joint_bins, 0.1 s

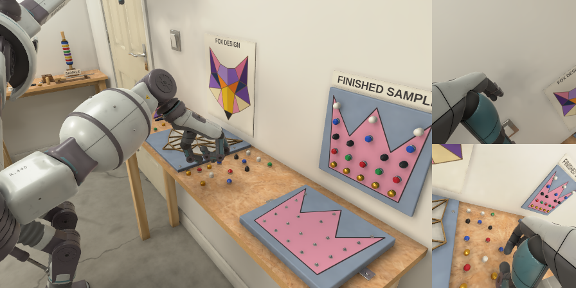R joints 14 69 15 134 41 -86 62, 548 -470 907, 0 0 -100, 88 -47 0, 7, tips 24 39 134, 26 78 135, 8 54 93. L joints 149 46 -72 133 73 -102 80, 560 93 1344, 35 4 -94, -94 1 -35, 119, tips 22 14 152, 30 -130 154, 6 -130 154. Torso joints 410. Base. Camera 249 -1147 1346, 39 80 -46, 89 -45 -3

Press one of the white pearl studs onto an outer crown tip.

135 129 119 127 126 126 134 16 128 128 128 128 128 128 128 128 128 128 128 128 128 128 128 128 255 128 128 128 128 128 128 128 128 128 128 128 128 128
